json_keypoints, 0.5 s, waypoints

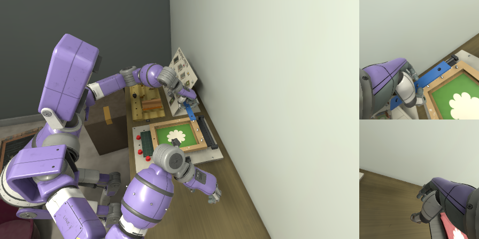R 551 -327 192, 0 0 -100, 91 -41 0, 46, tips 15 17 125, 21 77 126, 4 77 126, -13 77 122. L 625 125 160, -2 1 -100, -100 2 2, 12, tips 18 -27 107, 17 -64 109, 6 -45 63, -10 -43 56. Base. Camera 412 -584 822, 16 69 -71, 97 -23 0
{"right": {"points": [551.3, -326.8, 312.0, 521.0, -313.2, 192.1, 580.9, -340.3, 191.9], "thumb": [15.3, 16.7, 124.8], "index": [21.4, 77.3, 125.8], "middle": [3.6, 77.5, 126.0], "ring": [-12.6, 77.1, 121.6]}, "left": {"points": [628.0, 123.7, 279.5, 609.0, 125.7, 160.0, 641.3, 125.2, 159.2], "thumb": [17.7, -27.2, 107.2], "index": [17.4, -64.3, 108.6], "middle": [6.4, -44.7, 63.2], "ring": [-9.9, -42.9, 55.8]}, "base": [0.0, 0.0, 0.000]}

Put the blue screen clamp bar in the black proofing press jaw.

{"right": {"points": [551.0, -327.0, 311.9, 520.7, -313.2, 192.0, 580.6, -340.4, 191.7], "thumb": [15.4, 16.8, 124.7], "index": [21.3, 76.5, 125.7], "middle": [3.6, 77.5, 125.9], "ring": [-12.5, 76.4, 121.5]}, "left": {"points": [666.7, 59.2, 219.2, 654.5, 61.5, 99.4, 674.4, 60.4, 99.0], "thumb": [17.2, -41.2, 100.2], "index": [20.5, -48.3, 99.8], "middle": [6.4, -44.7, 63.1], "ring": [-9.9, -42.1, 56.6]}, "base": [0.3, 0.0, 0.000]}
